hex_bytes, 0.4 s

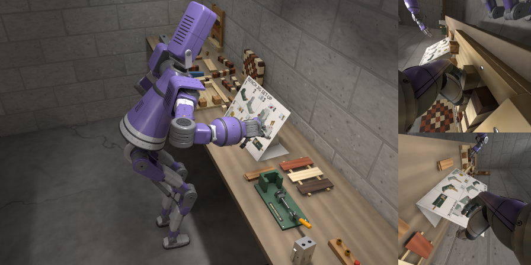R 309 941 1271, 75 62 26, -33 0 95, 44, tips 15 17 125, 24 76 125, 6 76 125, -10 40 66. L -18 1105 2031, 71 67 23, -30 0 95, 25, tips 15 -26 124, 24 -66 126, 6 -66 125, -10 -43 56. Base. Camera 1966, 0 59 81, 100 0 0

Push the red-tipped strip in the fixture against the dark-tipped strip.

8008008008008008008A980080080080080080080080080080080080071C81582960582EA038BA7FF87180280178480180178780380081185A800800800
